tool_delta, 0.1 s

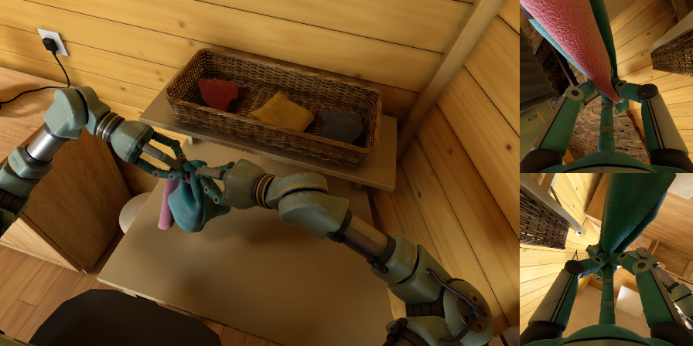R -72 509 384, -72 46 52, -59 -2 -81, 3, tips 0 -6 148, 7 7 147, -9 8 147. L -133 530 415, 86 42 -29, 32 2 95, 2, tips 0 13 146, 7 -4 148, -6 -2 148. Base. Camera 874, 6 79 61, 100 -7 0

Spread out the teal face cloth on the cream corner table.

R503499500487499492548t500536471i462475459m539474458 L501498495504500499550t500466475i458524454m542524453 B500500500
